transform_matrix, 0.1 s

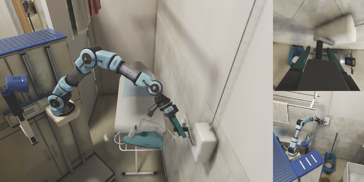R 393 -872 1209, -8 -75 -65, -52 -53 67, 58. Camera -133 -1097 1846, 58 56 -59, 69 -72 -1
matrix: 0.849 -0.521 -0.084 0.393 -0.397 -0.525 -0.753 -0.872 0.348 0.673 -0.653 1.209; gripper: 0.058

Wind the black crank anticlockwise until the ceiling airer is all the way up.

matrix: 0.850 -0.521 -0.082 0.392 -0.394 -0.524 -0.755 -0.880 0.351 0.674 -0.650 1.203
